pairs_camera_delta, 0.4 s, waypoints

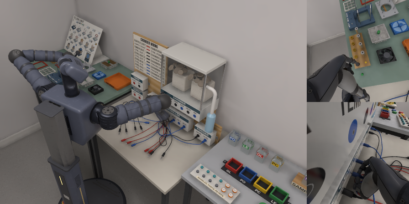R 97 127 1969, 18 46 87, 70 56 -44, 1, tips 17 36 106, 18 58 108, 7 46 62, -10 43 56, -22 42 50. L -551 -158 1966, 51 74 44, 75 -12 -65, 72, tips 15 12 123, 16 -106 124, 6 -44 74, -10 -40 66, -21 -39 60. Base. Camera 2133, 1 -79 -61

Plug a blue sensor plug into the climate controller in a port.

R: position x=+10 y=-8 z=+7 rotation rx=+0.4 ry=+0.3 rz=-0.2 grip=-1 thumb thumb_x=+5 thumb_y=+25 thumb_z=-18 index index_x=+6 index_y=-24 index_z=-20 middle middle_x=+0 middle_y=+0 middle_z=+0 ring ring_x=+0 ring_y=+0 ring_z=+0 little little_x=+0 little_y=+0 little_z=+0 | L: position x=+1 y=+0 z=+2 rotation rx=-0.4 ry=-0.4 rz=-0.6 grip=-1 thumb thumb_x=+0 thumb_y=+0 thumb_z=+0 index index_x=+0 index_y=+0 index_z=+0 middle middle_x=+0 middle_y=+0 middle_z=+0 ring ring_x=+0 ring_y=+0 ring_z=-1 little little_x=-1 little_y=+0 little_z=+1 | base forward=+0 left=+0 turn_left=+0.0
